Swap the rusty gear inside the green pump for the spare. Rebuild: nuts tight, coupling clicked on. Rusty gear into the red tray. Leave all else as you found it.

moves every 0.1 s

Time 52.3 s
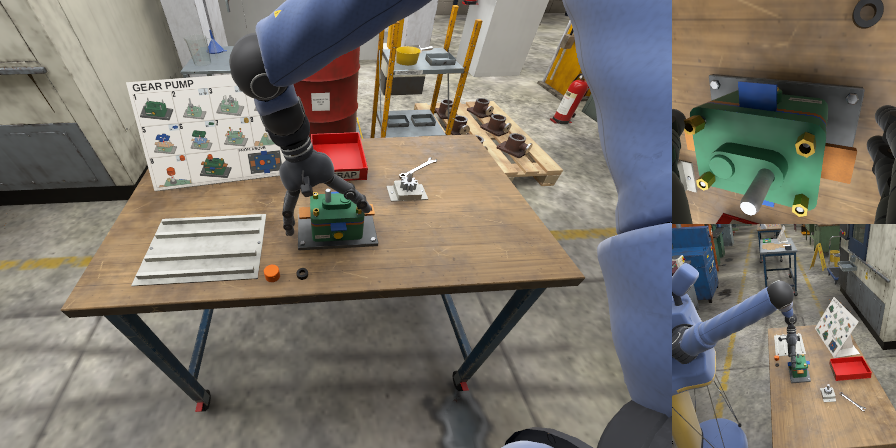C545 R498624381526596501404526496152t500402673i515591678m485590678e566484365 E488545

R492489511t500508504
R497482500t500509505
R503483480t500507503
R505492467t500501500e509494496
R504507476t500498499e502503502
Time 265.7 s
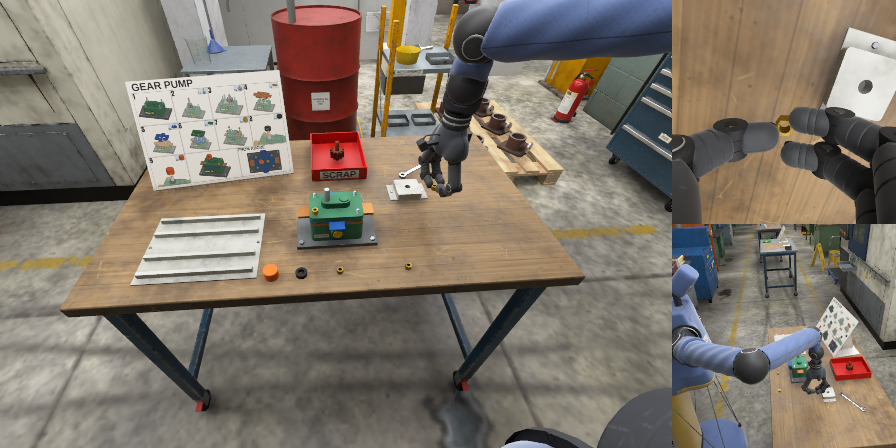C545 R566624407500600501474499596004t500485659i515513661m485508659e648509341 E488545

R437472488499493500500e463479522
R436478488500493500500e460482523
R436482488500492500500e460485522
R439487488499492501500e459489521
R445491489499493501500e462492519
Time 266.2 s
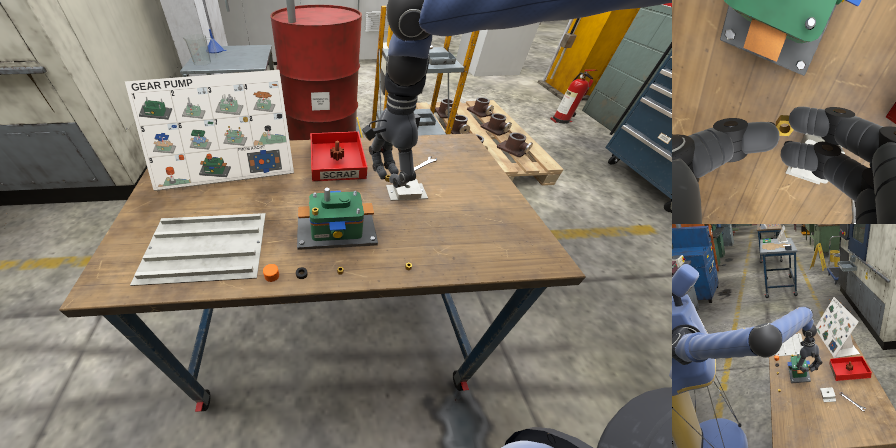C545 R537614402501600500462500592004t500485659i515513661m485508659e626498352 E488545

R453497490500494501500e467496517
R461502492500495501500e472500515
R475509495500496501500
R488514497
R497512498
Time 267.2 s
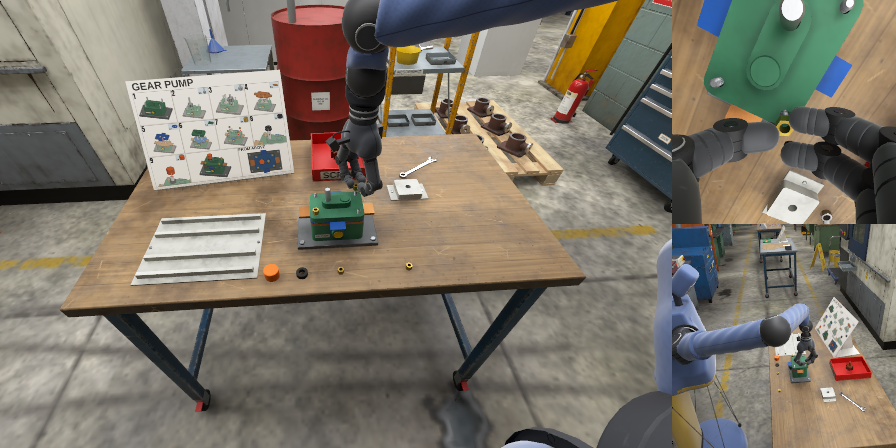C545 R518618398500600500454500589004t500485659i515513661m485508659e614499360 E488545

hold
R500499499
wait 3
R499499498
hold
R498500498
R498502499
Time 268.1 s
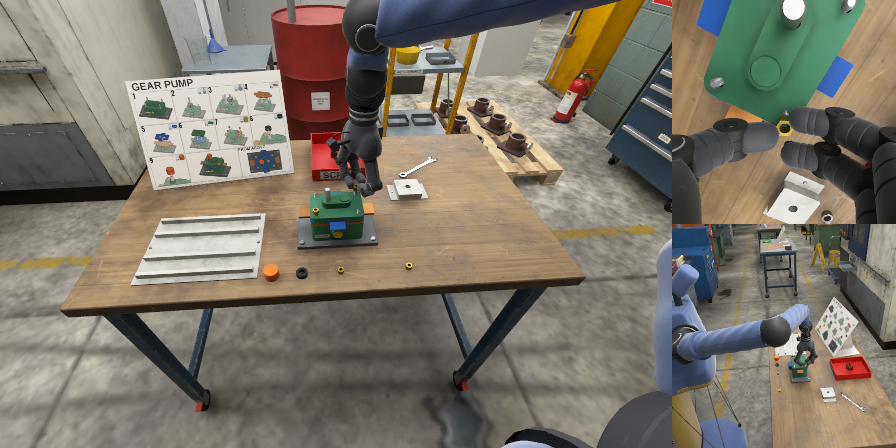C545 R518618398499600500454500589004t500485659i515513661m485508659e614499360 E488545

R499504499
R500504499
R499504498
R499504498
R499503499
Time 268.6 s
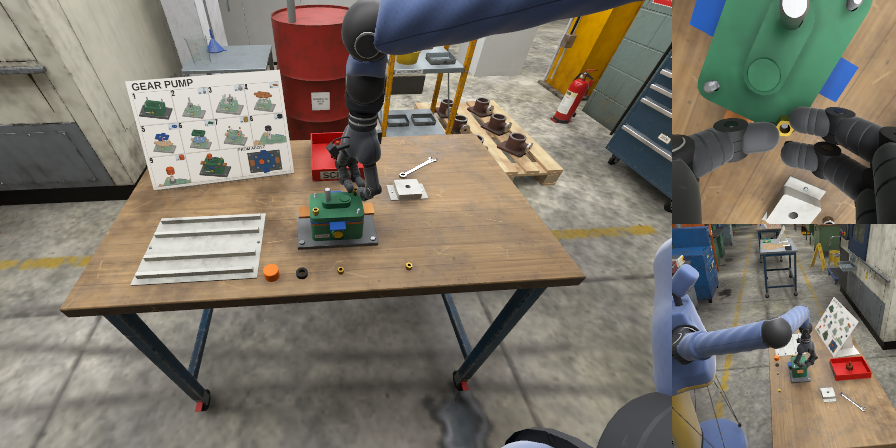C545 R518621398500600500454500589004t500485659i515513661m485508659e614501361 E488545

hold
R500498499
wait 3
Rt500503499i500494497
hold
R500499499t500502499i500496498
Rt500500499i500499500
R500500499t500498500i500501500m500502500
Rt500497500i500503500m500503500
Rt500496500i500504500m500505500
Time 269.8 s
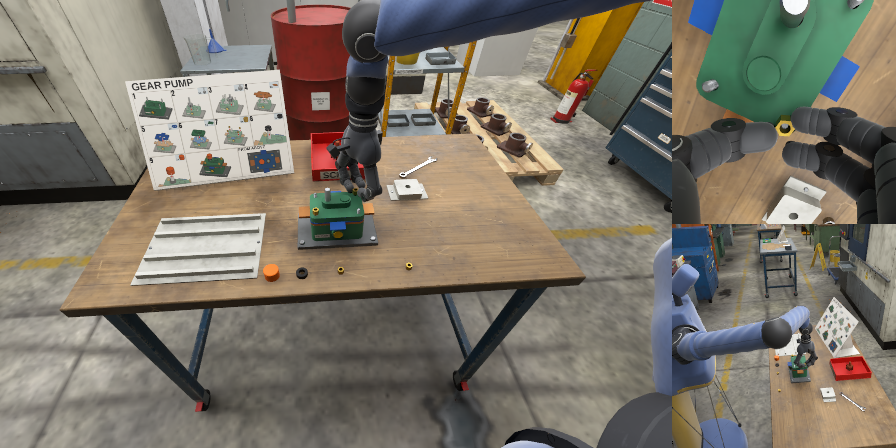C545 R518621398500600500454500589008t500482659i515515661m485510659e614501361 E488545

Rt500493500i500507499m500510500
Ri500507499m500510501
Ri500505499m500508501
Rt500499500i500502500
R498498499
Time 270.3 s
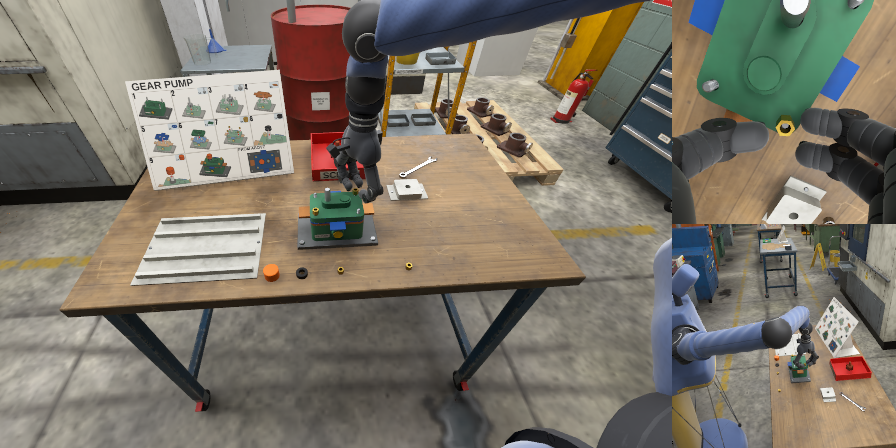C545 R518621398500600500454500589023t500476658i515522660m485521660e614501361 E488545

hold
hold
hold
R499488498500499500500
R501478496500496500500
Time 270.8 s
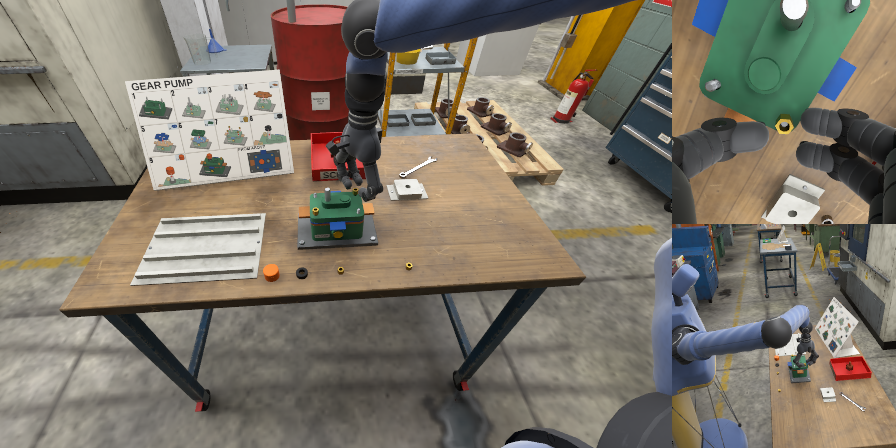C545 R518620398499600500453500588023t500476658i515522660m485521660e614500360 E488545

R508476486500484499500
R516484474500470499500e519488485
R523492465500463500500e527491481
R527499460500461500500
R528506457500461499500
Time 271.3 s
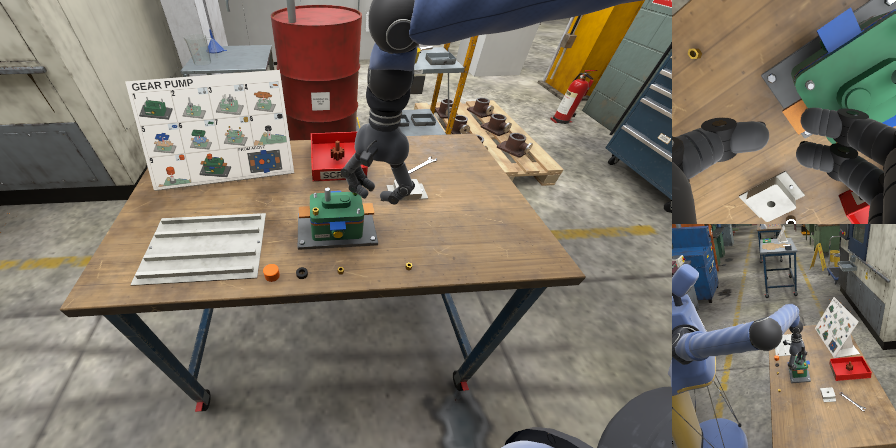C545 R528614383500600501413499549023t500476658i515522660m485521660e625495352 E488545

R527510457500461499500e531506483
R527514457499462499500e530508483
R528517458499462499500e530512484
R526521461499464499500e528516487
R523525465500466499500e525519490
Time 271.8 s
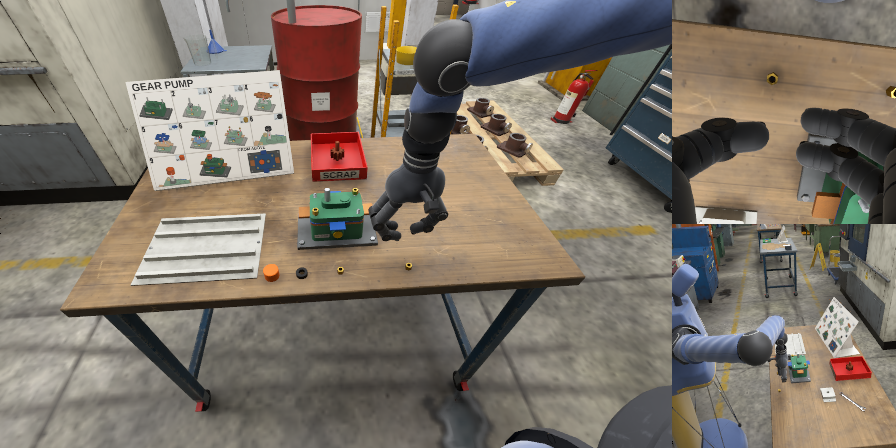C545 R542623362500600500401500483023t500476658i515522660m485521660e640500344 E488545

R517528473500472499500e518520495
R512528481499478499500e511520500
R505524490499487500500e507517502
R502520495500493500500
R500511497
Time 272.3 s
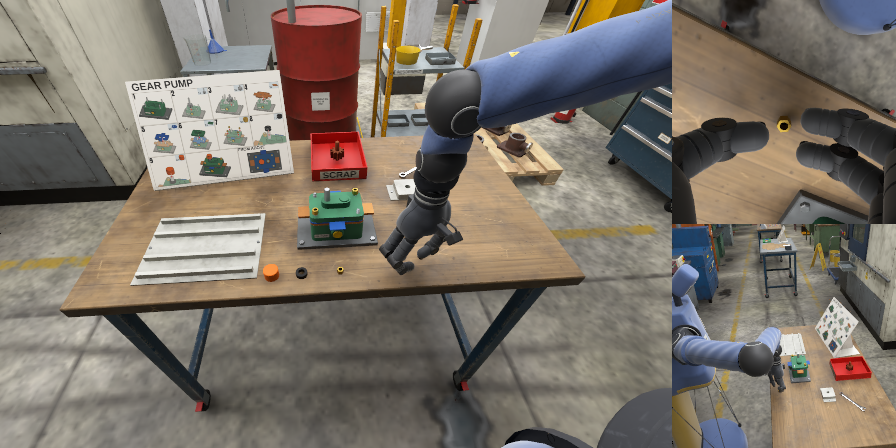C545 R547636355501600500411501455023t500476658i515522660m485521660e644507344 E488545

R499503498
R499499499500500500500
hold
hold
R499503500500498500500
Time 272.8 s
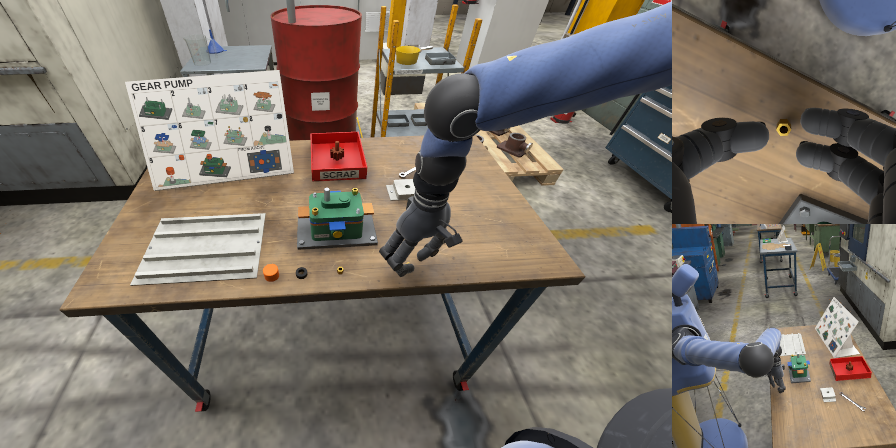C545 R547637355500600500411500455023t500476658i515522660m485521660e644508344 E488545

R499507500500497501500
R499511500
R499511499500499500500
R499510499
R498507499
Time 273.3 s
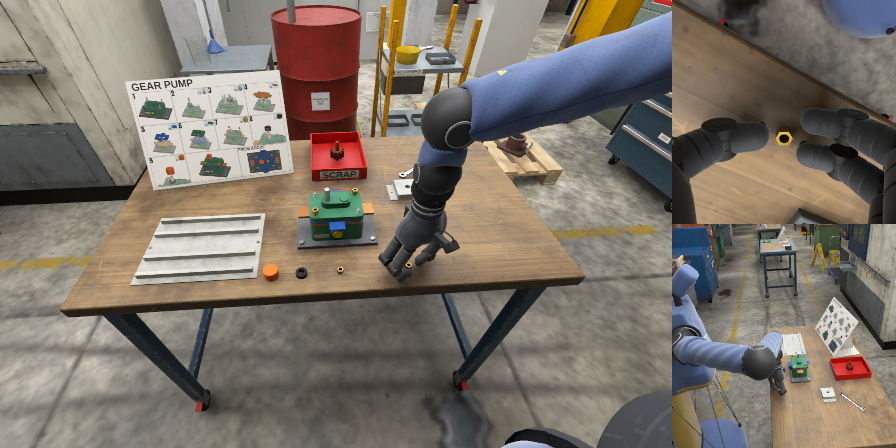C545 R546643356500600500412500452023t500476658i515522660m485521660e643512346 E488545

R499505498
R500503498
R500501499
hold
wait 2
Rt500506500i500495500m500495500
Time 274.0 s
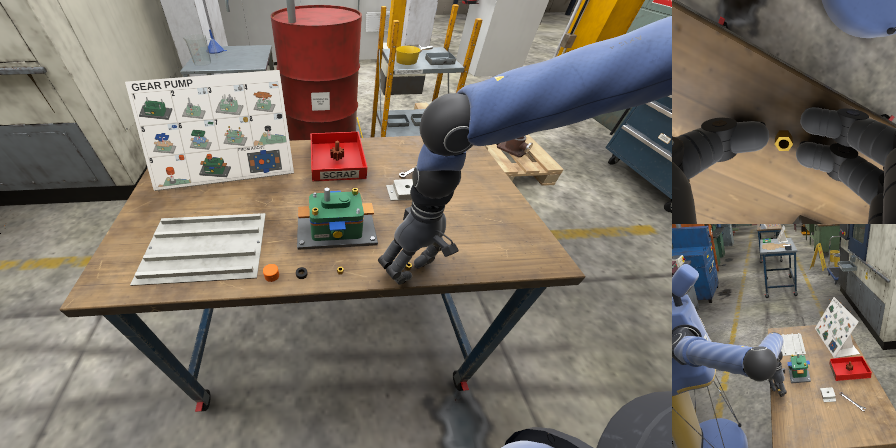C545 R546644355500600500412500452023t500476658i515522660m485521660e643513347 E488545

hold
Ri500495500
Rt500503500i500495500m500495500
Rt500503500i500495500m500495500
Rt500503500i500495500
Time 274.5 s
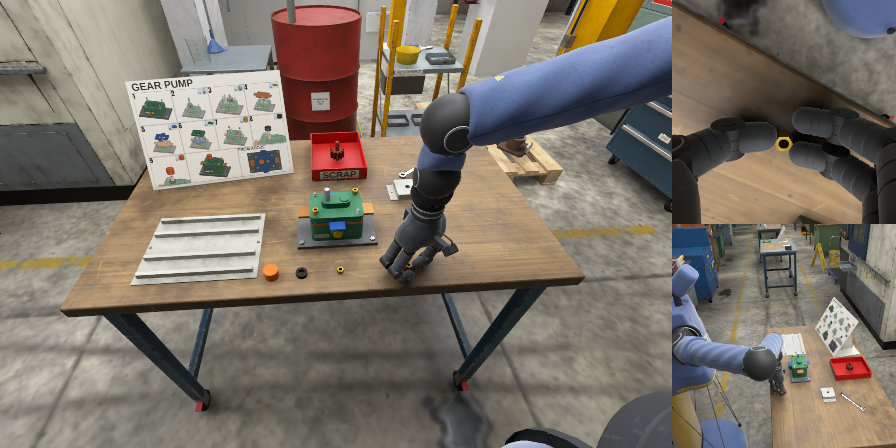C545 R546644355500600500412500452009t500483659i515515660m485514660e643513347 E488545

Rt500504500i500495500m500495500
Rt500499500i500495500m500501500
Ri500495500
Rt500501499i500500499m500498499
Rt500504498i500500499m500496499
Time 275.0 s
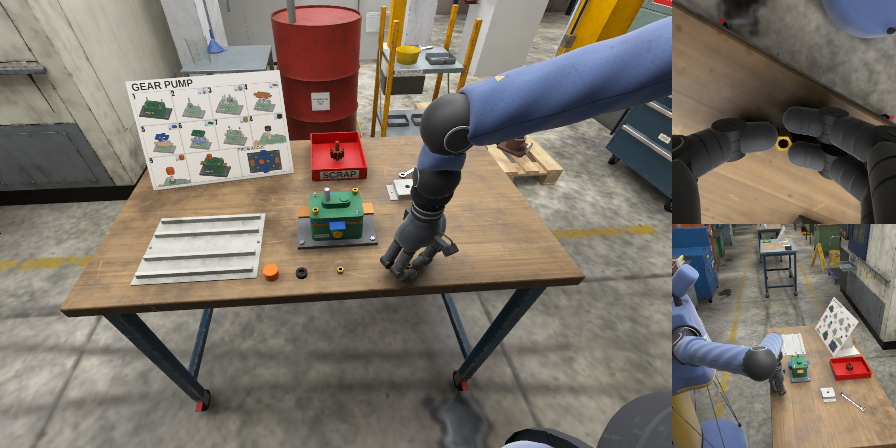C545 R546644355500600500412500452006t500483659i515509660m485514660e643513347 E488545

Rt500505498i500500499
Ri500499499m500496498
Rm500495498
hold
Ri500499500
hold
R499494499
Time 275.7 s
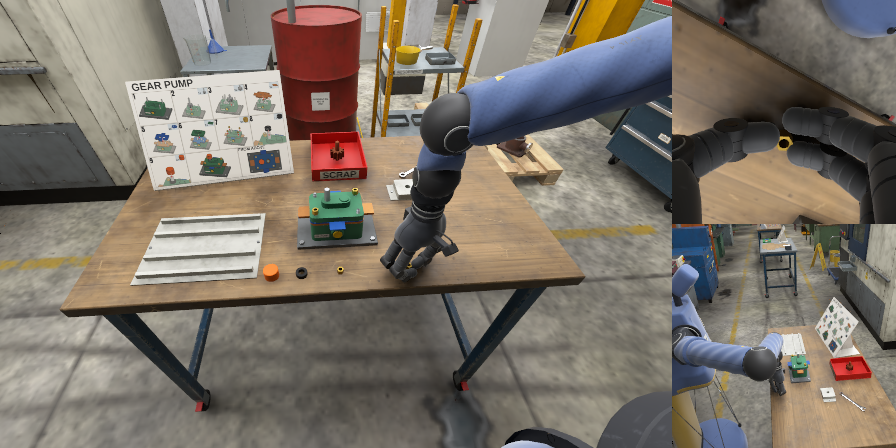C545 R546644355500600500412500452003t500485659i515508659m485514661e643513347 E488545

R499486499e504493494
R497475500e503487492
R493464503500499500500e502481491
R485457509500497500500e495476494
R477454517500496500500e485472499
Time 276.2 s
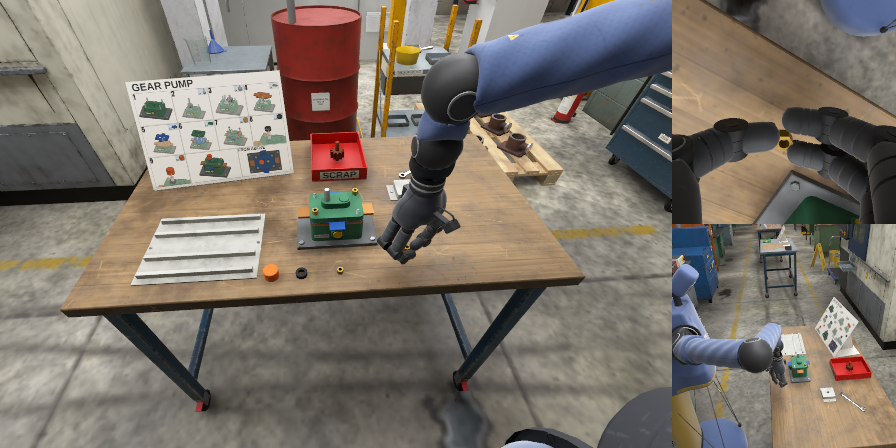C545 R542628358499600500413500450003t500485659i515508659m485514661e642505344 E488545

R469457524500495499500e476473506
R463463529500495499500e469476512
R462472530500494500500e466481514
R463479529500494500500
R468488525500495500500
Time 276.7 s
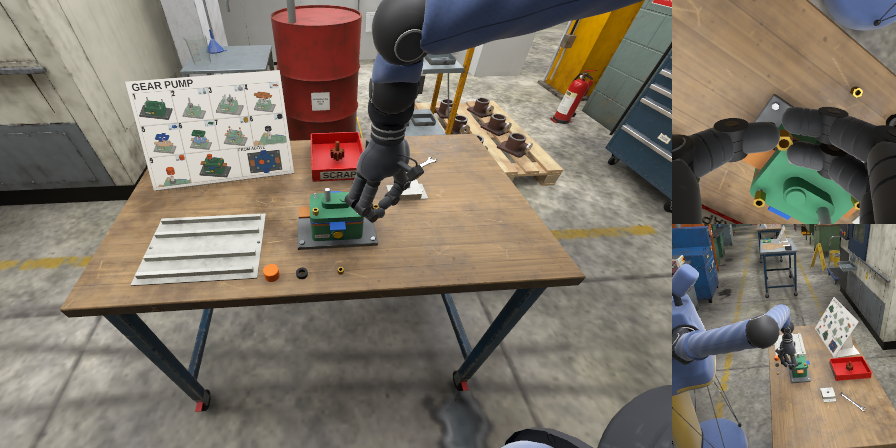C545 R527614372500600500418500442003t500485659i515508659m485514661e626492350 E488545

R472497521500496500500
R480506515501497501500
R489513507501498501500
R497513501e497508505
hold
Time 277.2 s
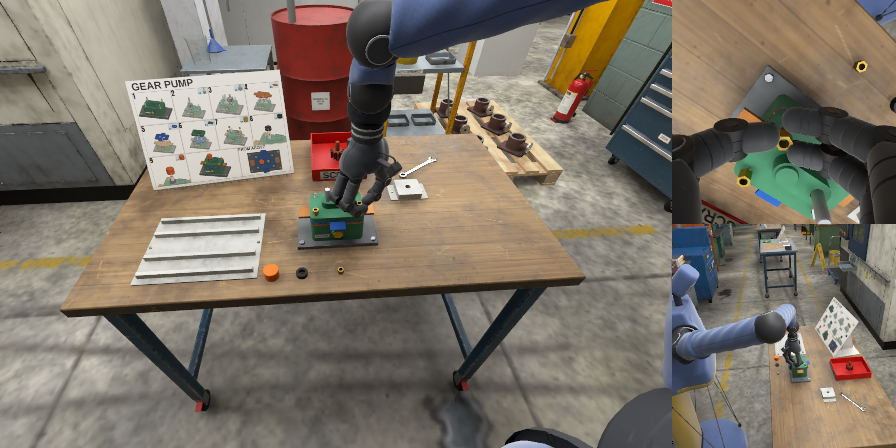C545 R518617379500600500421500439003t500485659i515508659m485514661e617493355 E488545

R499500498
hold
R499499499
hold
hold
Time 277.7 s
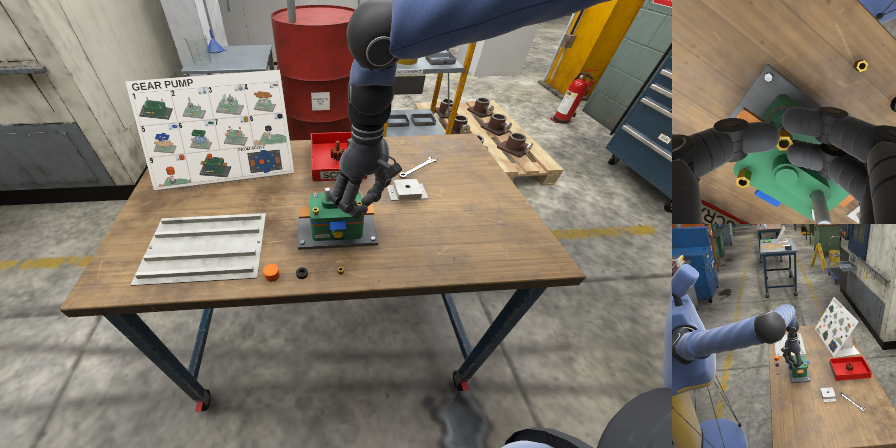C545 R518618380500600500421500439003t500485659i515508659m485514661e617493355 E488545

R500499499
hold
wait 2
R499500499
R499502499
R499504499
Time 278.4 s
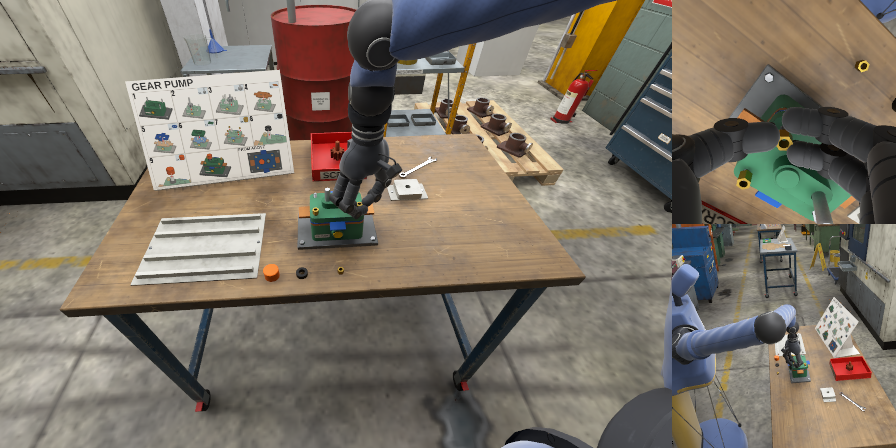C545 R518618380500600500421500439003t500485659i515508659m485514661e617493356 E488545

R499504499
R499504499
R500504499
R500503499
R500501499
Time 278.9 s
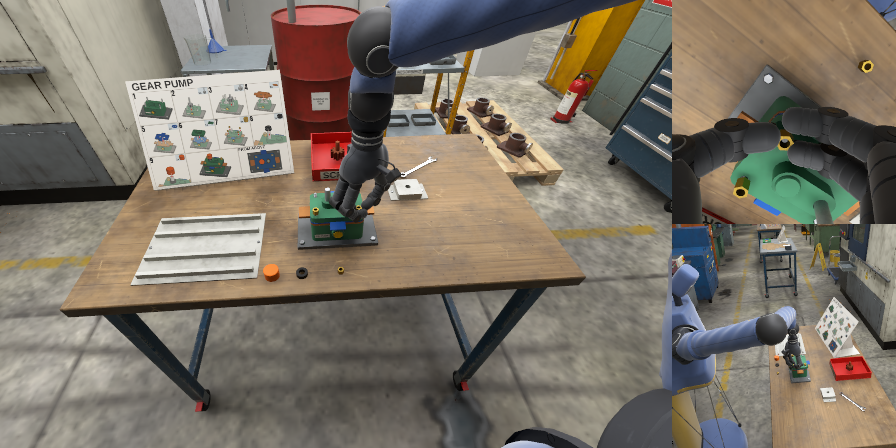C545 R518621380500600500421500439003t500485658i515508659m485514661e617495357 E488545

R500498499
hold
Rt500502499m500494496
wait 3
R500499499t500501500m500496498
Rt500501500m500499500
Rt500499500i500501500m500501500
Rt500497500i500503500m500503500
Rt500495500i500505500m500504500
R499499498t500493500i500510501m500506500
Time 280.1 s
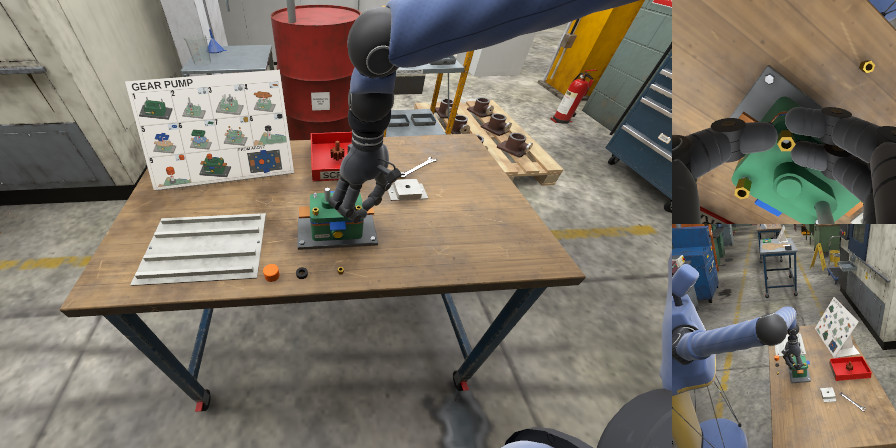C545 R519621380500600500421500439010t500482659i515511659m485518661e617495357 E488545

Rt500494500i500511501m500507499
Rm500504499
Rm500501499
R498498498i500502500
hold
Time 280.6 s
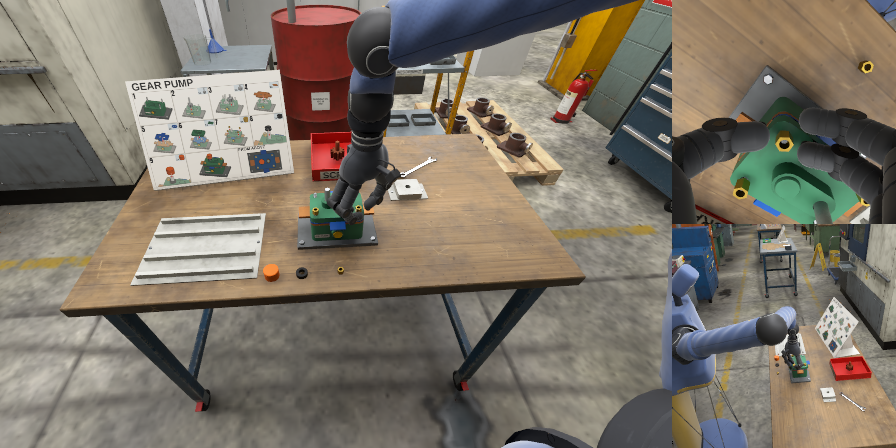C545 R518621379500600500421500439022t500477659i515521660m485522660e617495357 E488545

hold
hold
R500489499
R498481497500501500500
R492480485500507500500
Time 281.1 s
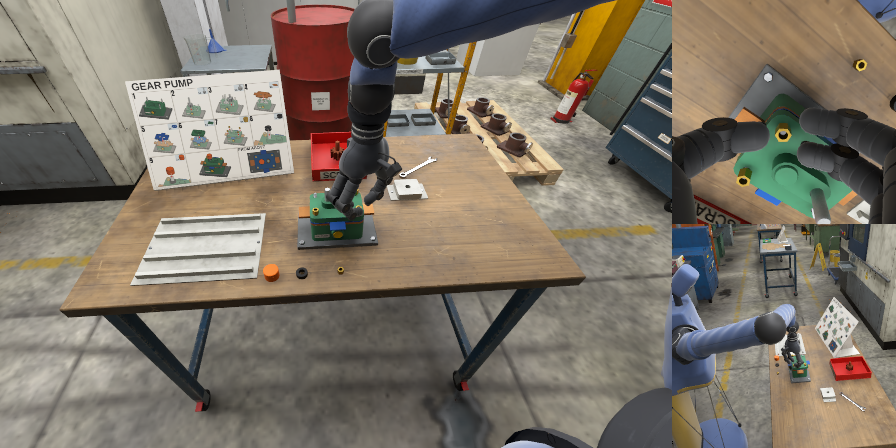C545 R518617379499600500421500439022t500477659i515521660m485522660e617493355 E488545

R484489471500515499500
R478503461500519499500e483499508
R476518458499520500500e478506513
R479528462499518500500
R484532471499514500500
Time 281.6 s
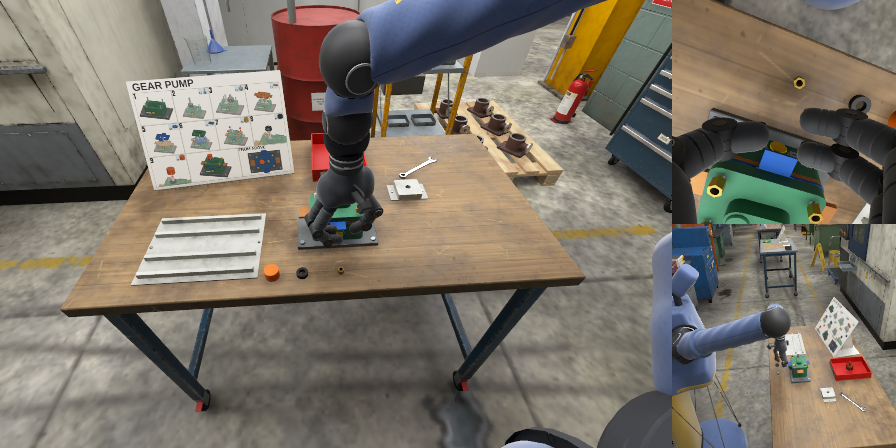C545 R508623361501600500405501468022t500477659i515521660m485522660e608494361 E488545

R490532480500510501500
R493530488500507501500
R497525493e494518509
R498519496500502500500
R499510498
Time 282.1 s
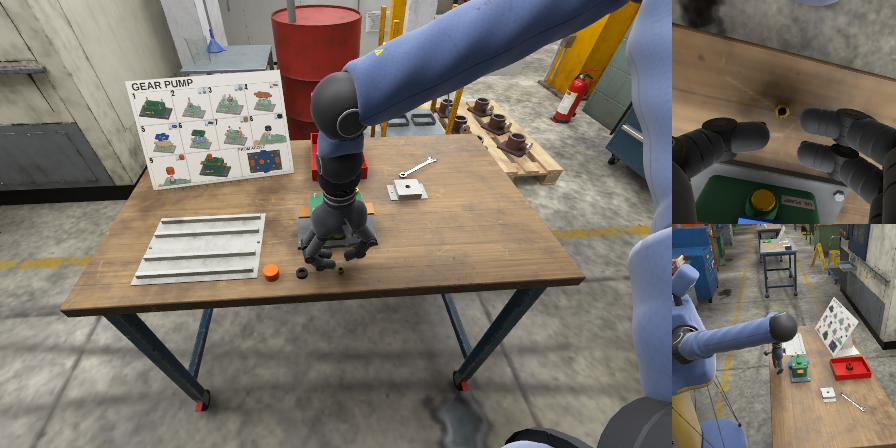C545 R505637356500600500403500478022t500477659i515521660m485522660e601503367 E488545

hold
hold
hold
hold
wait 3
R501503500500509500500
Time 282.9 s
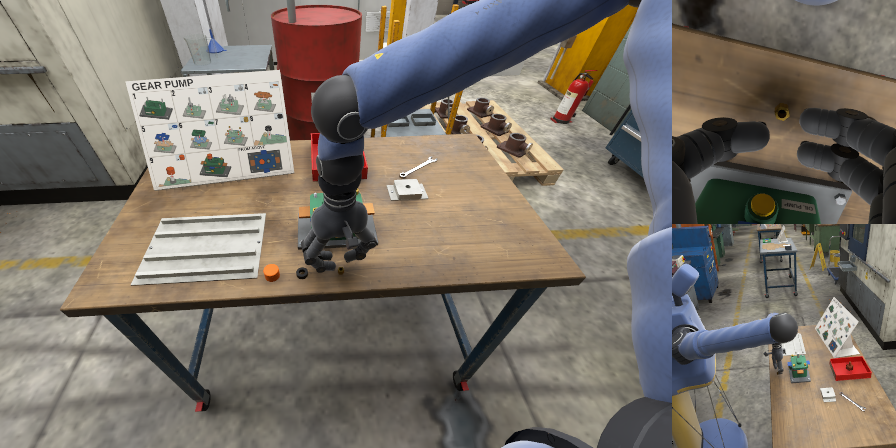C545 R506637356500600500403500477022t500477659i515521660m485522660e601504367 E488545

R502508501500518500500
R502511500500515500500
R500512499
R499510499e501508503
R499508499e501506502
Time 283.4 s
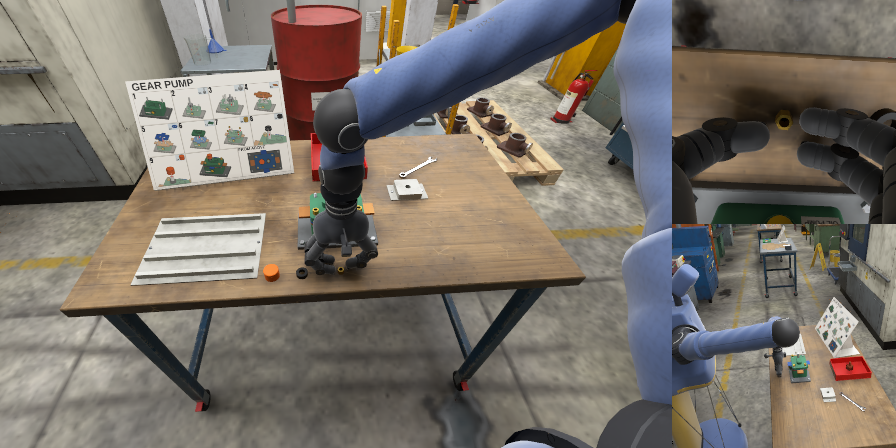C545 R506642357500600500400500495022t500477659i515521660m485522660e601509369 E488545

R499504499e503504501
R499503498e503504501
R499501499
hold
hold
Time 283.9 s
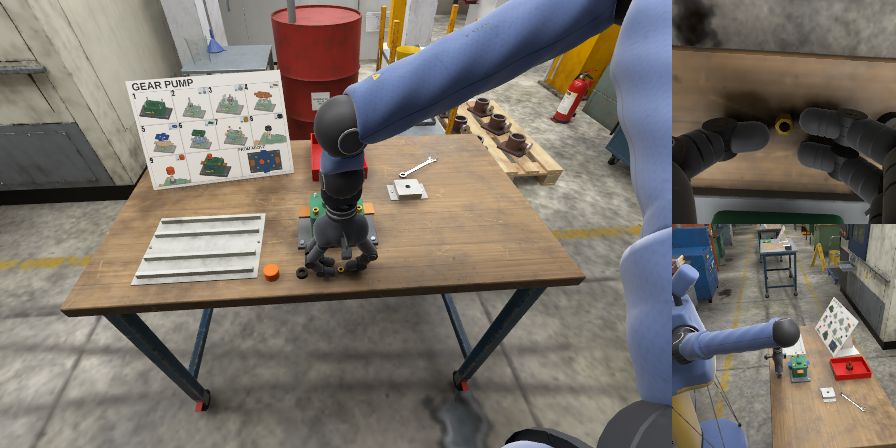C545 R506645357500600500400500495022t500477658i515521660m485522660e601509369 E488545

Rt500505500i500495500m500495500
hold
Rm500495500
Rt500503500i500495500m500495500
Rt500503500i500495500m500495500
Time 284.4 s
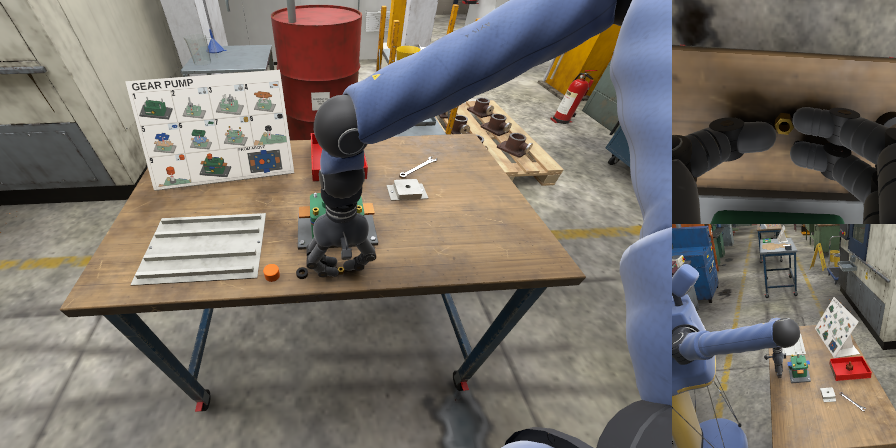C545 R506645357500600500400500495010t500482658i515515660m485516660e601509369 E488545

Rm500495500
Rt500503500i500495500m500495500
Rt500498500i500501500m500495500
Ri500501500m500495500
Rt500501499i500499499m500500499
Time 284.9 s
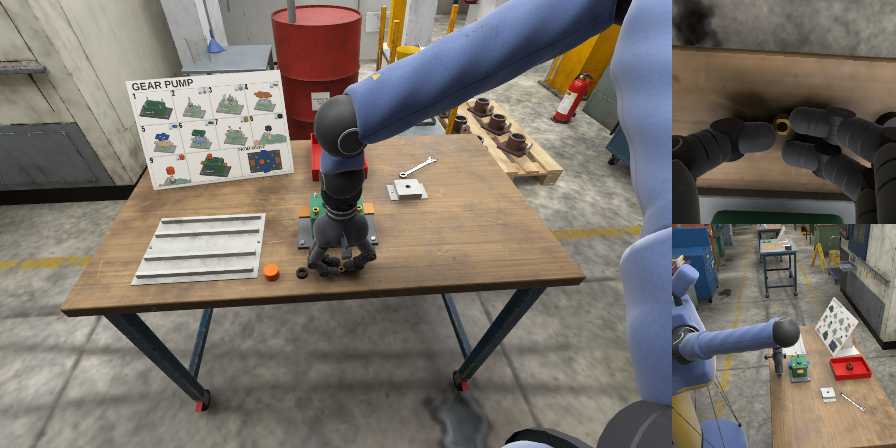C545 R506645357500600500400500495006t500482658i515514660m485508660e601509369 E488545

Rt500504499i500497499m500500499
Rt500505499i500496499m500500499
hold
Ri500496499
Rt500504498i500495498
Rm500499500
hold
R499494499
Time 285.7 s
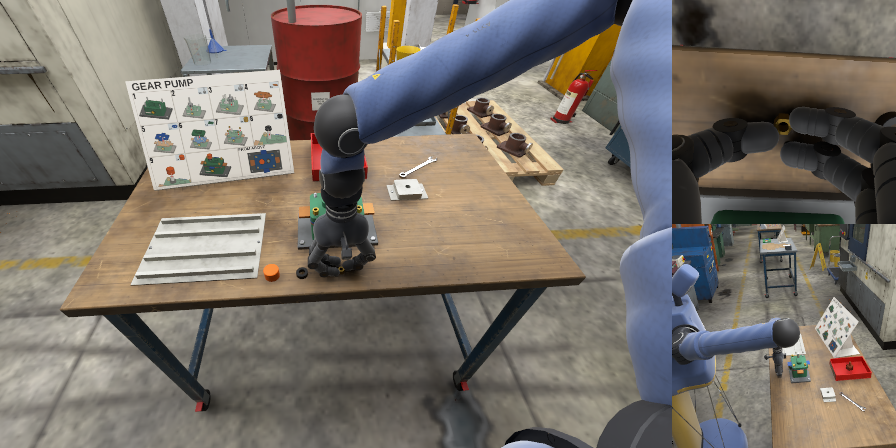C545 R506644357500600500400500495004t500484659i515513660m485508659e601509369 E488545

R499486499
R499473500500499500500
R498460502e511477488
R496450508500497500500e510469484
R492444516500495500500e508466483
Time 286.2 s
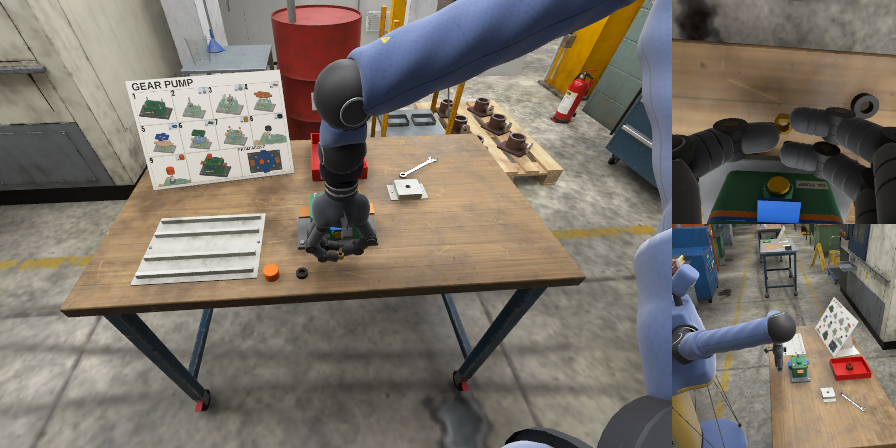C545 R506629358500600500400500492003t500485659i515513660m485508659e604499364 E488545

R489445526499493500500e503470485
R485450536499492500500e495475489
R481462544500490499500e487483496
R478473551501489499500e479488501
R478486552501488499500e474496507
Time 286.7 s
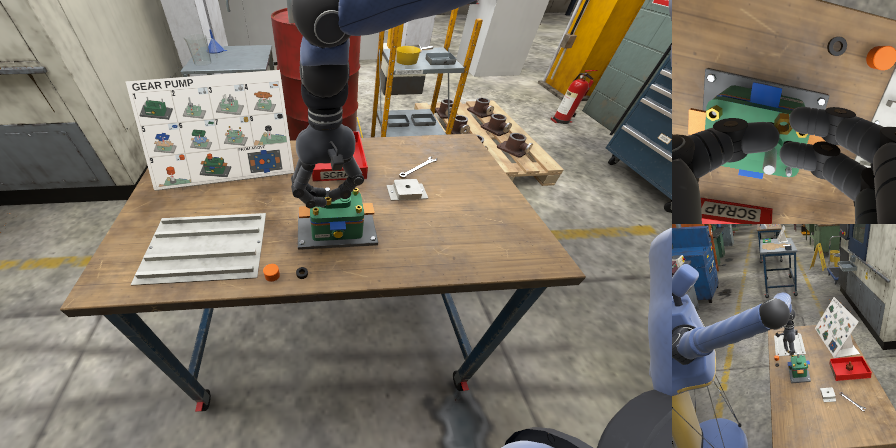C545 R498607379500600499403499477003t500485659i515513660m485508659e599487360 E488545

R480498549501489500500e474503510
R483511540501490500500e477509512
R488520528501492500500e482513512
R493524516501495500500e488515511
R496523506
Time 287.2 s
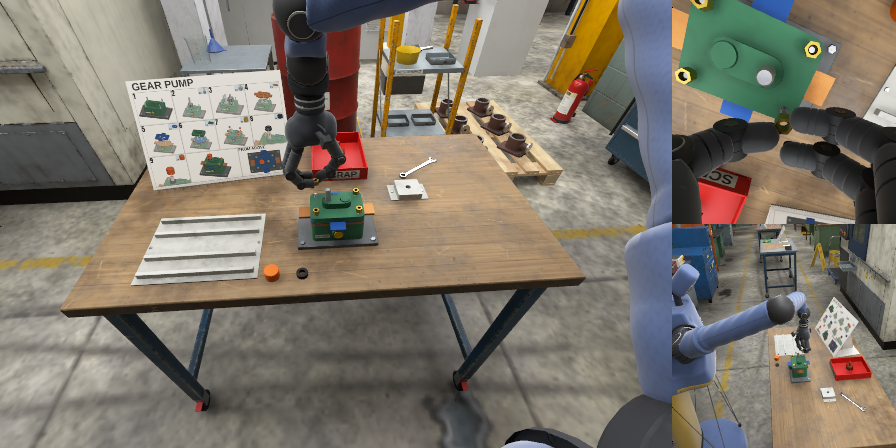C545 R491613397500600498408499461003t500485659i515513660m485508659e588490365 E488545

R498517501502499500500
hold
R500501498
hold
hold
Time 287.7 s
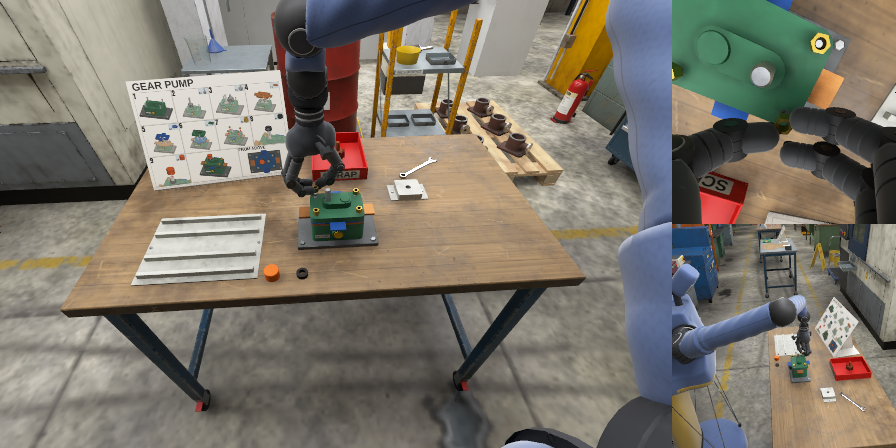C545 R491618398500600500408500461003t500485659i515513660m485508659e588493366 E488545

R499499499
hold
R498501499
R498503498
R499505498
R499504499
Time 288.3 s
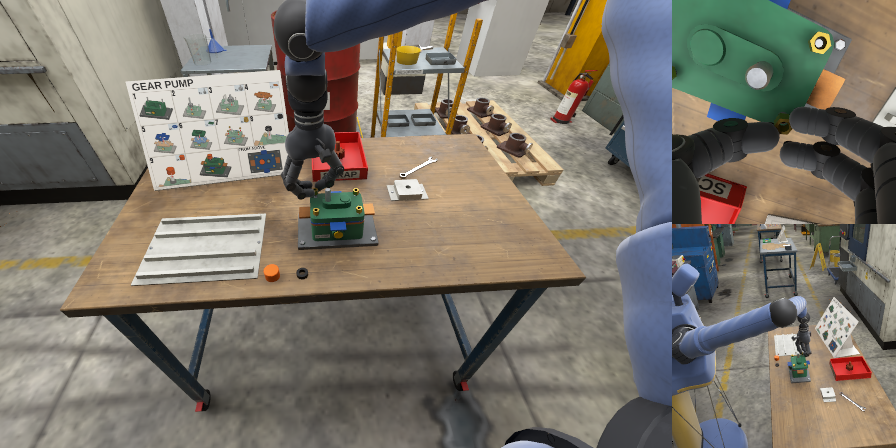C545 R491620398500600500408500461003t500485659i515513660m485508659e587494367 E488545

R499504499
R499503499
R499502499
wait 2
R499500499t500502499i500496498
Rt500501500i500499500
Rt500499500i500501500m500501500
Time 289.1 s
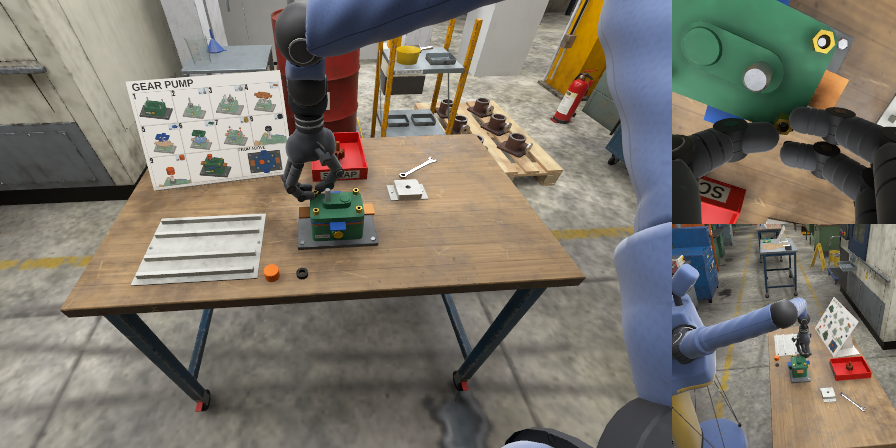C545 R490622398500600500408500461003t500484659i515513660m485508659e587495368 E488545

Rt500498500i500502500m500503500
Rt500496500i500504500m500504500
Rt500495500i500505500m500505500
Rt500494500i500507500m500511501
R499495498m500510501
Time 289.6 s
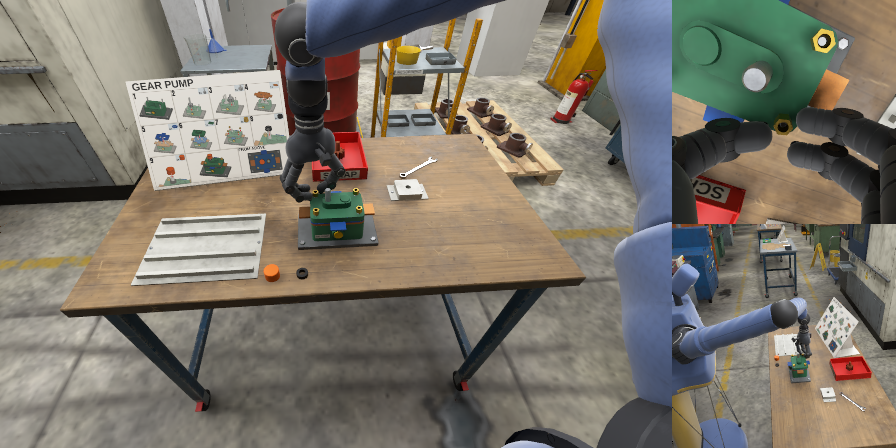C545 R490622398500600500408500461017t500478659i515520660m485516659e587496368 E488545

R499489498
R500483499
R500479499e502490494
R500482499m500501500e501491495
hold
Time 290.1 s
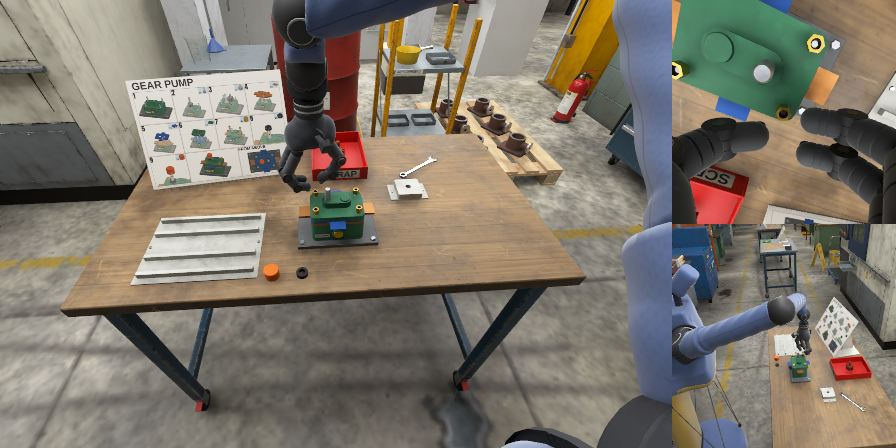C545 R491614398500600500408500461023t500476659i515522661m485521660e588491365 E488545

R499497499
hold
hold
R499489499t500492500i500508500m500508500
R497481498500501499500t500486503i500516505m500517506
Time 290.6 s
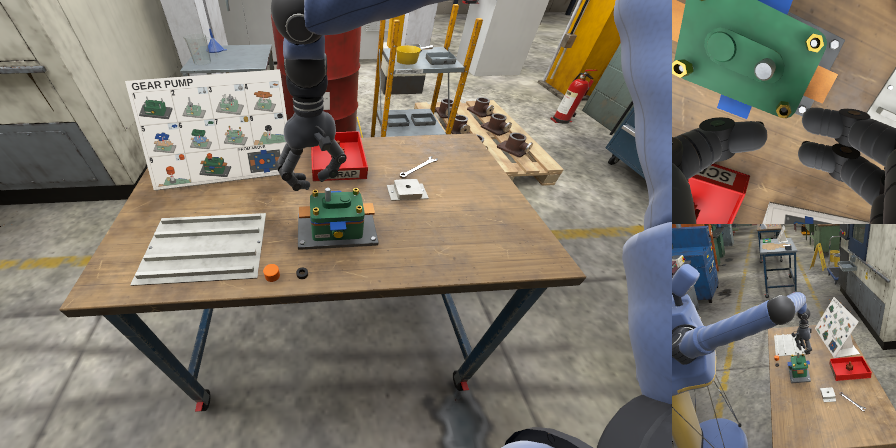C545 R490611398500600500408500461030t500473659i515526661m485525660e588490365 E488545

R485481497502507496500t500483511i500519515m500519515
R471488496503513491500t500475517i500524516m500525516e446488503
R460499495503517487500t500475513i500527511m500527511e423492506
R457508495503518486500t500473506i500527504m500527504e415499506
R464516495503517487500t500473502i500525501m500525501e422501502
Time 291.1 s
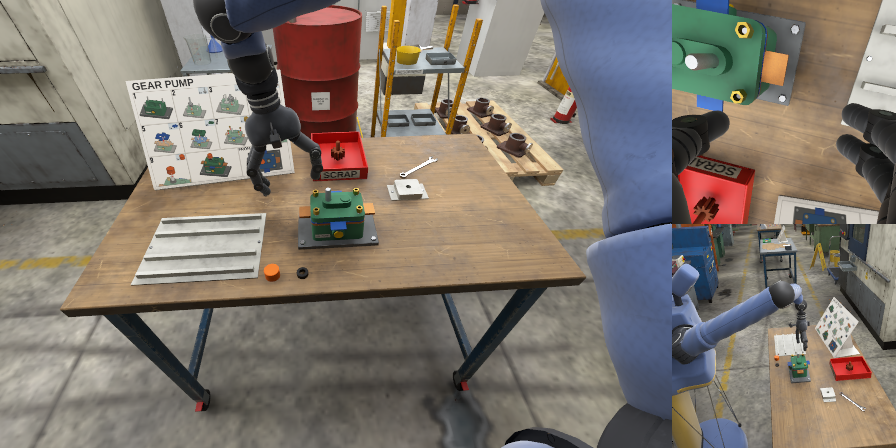C545 R475610397518598502403518485107t500435677i515565678m485565678e561485366 E488545

R476519497502513490500t500471500i500528500m500528500e434499496
R489519498501507494500t500477499i500516501m500516501e456496494
R497516499i500513500m500513500e476495494
R500509499t500495500i500506500e490497497
hold
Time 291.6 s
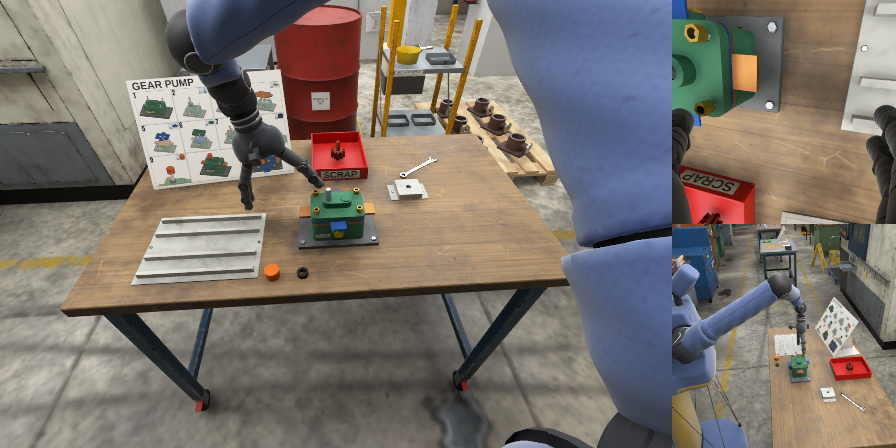C545 R471618396526597501404526494152t500408676i515590678m485590678e541483364 E488545

hold
R499499499
R499501500
R498509504
R498516506501501500500
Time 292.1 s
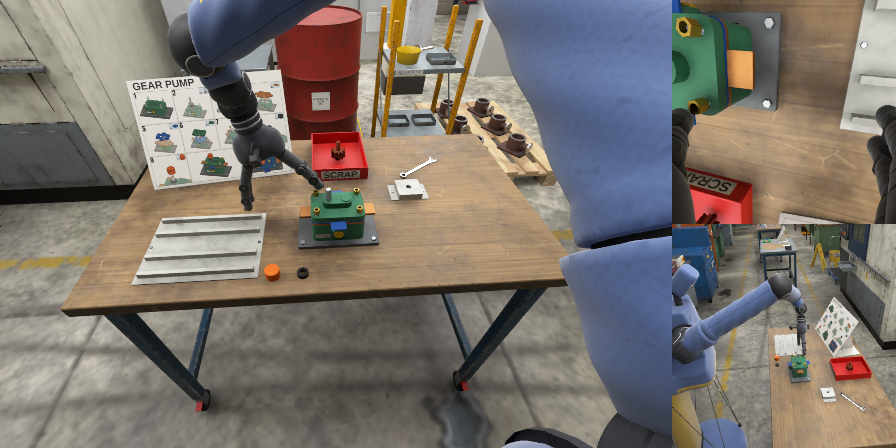C545 R471621398526597501403526494152t500407676i515591678m485590678e540484364 E488545

R501513498
R502505486
R498499478t500504502
R493497478t500507503e497499499
R493489492t500510504e497495497
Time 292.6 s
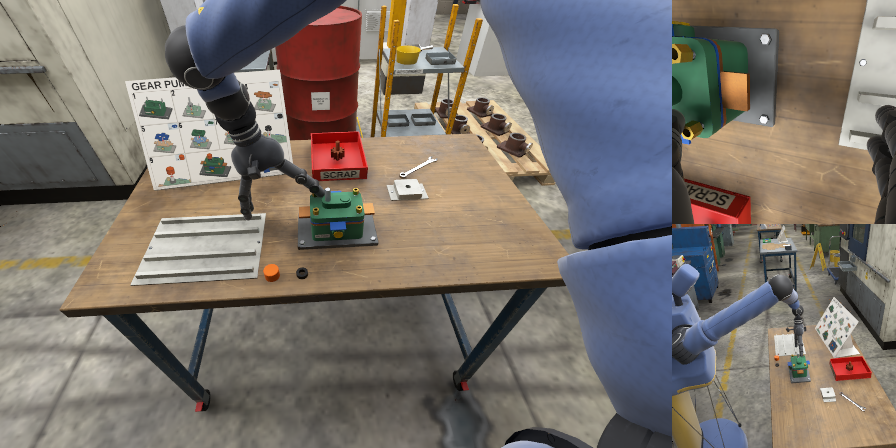C545 R470622392526597502404526495152t500403674i515591678m485590678e540485365 E488545

R498483508t500511505
R500495518t500509504
R501512517t500504502
R502514504t500499499
R502508488
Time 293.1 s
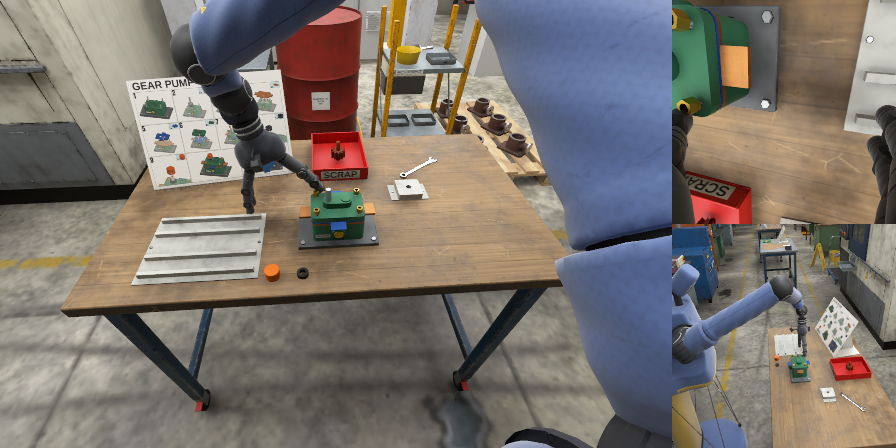C545 R472623398527596501404527495152t500406676i515591678m485590678e539486365 E488545

R498500478
R493496477
R493488490t500510505e499495497
R498483507t500511506
R500495518t500509505
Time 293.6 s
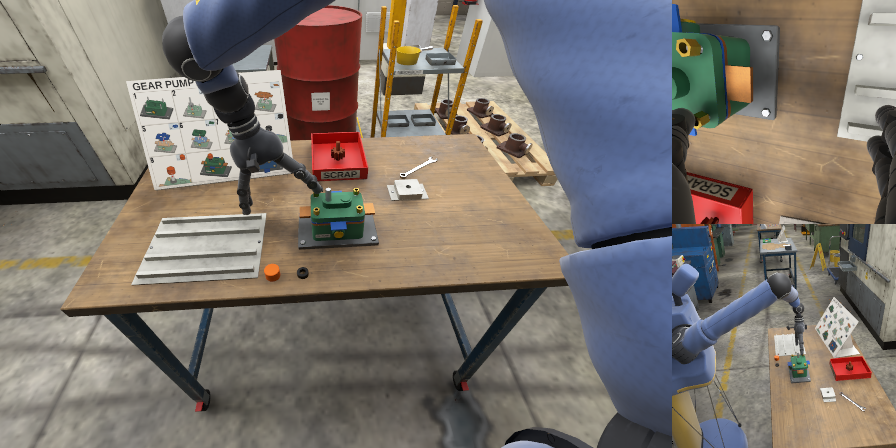C545 R471619395526597502404526495152t500410678i515591678m485590678e540483364 E488545

R500512517t500503502
R502514504t500499499
R503508488
R498500478
R493496476t500506502
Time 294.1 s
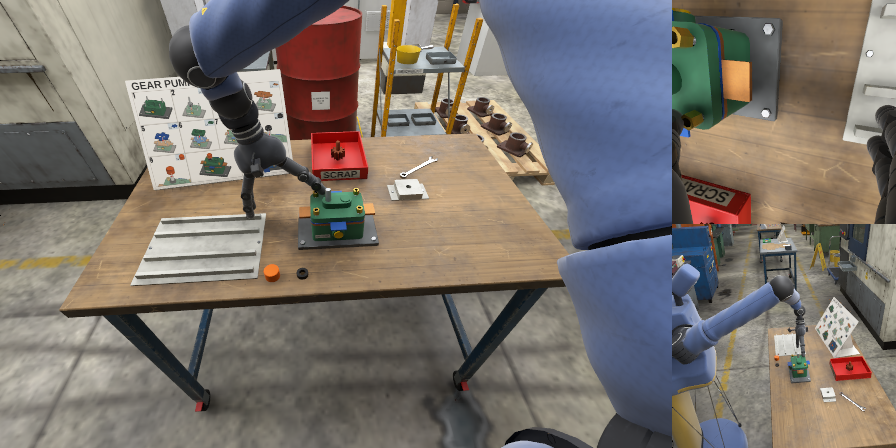C545 R471623393526596502404526494152t500401673i515591678m485590678e540486365 E488545

R494488489t500510504e500495497
R500482505t500511505e504490495
R503485508t500509504e505494497
R502493503t500502501
Rt500497499
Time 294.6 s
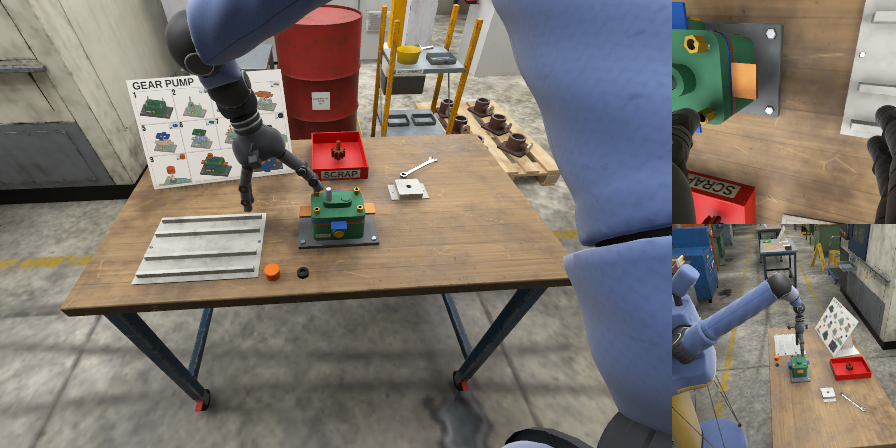C545 R472618394525597501403525495152t500412678i515591678m485590678e542482363 E488545

hold
Rt500497499
hold
R498504503
R497514512
